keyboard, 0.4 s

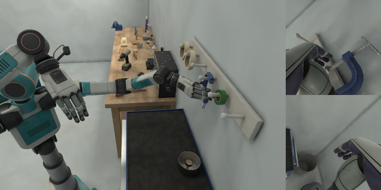R -227 394 458, 0 100 0, 76 0 -66, 93, tips 15 -10 122, 21 103 119, 4 105 123, -13 105 119, -28 101 98. L 294 505 707, 99 5 11, -11 -9 99, 93, tips 15 9 122, 21 -103 119, 4 -105 123, -13 -99 119, -27 -96 101. Camera 988, 0 60 80, 100 1 0

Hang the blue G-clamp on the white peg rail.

L> a24 r1 w2 thumb -1 1 0 ring 0 -2 0 little 0 -2 -1
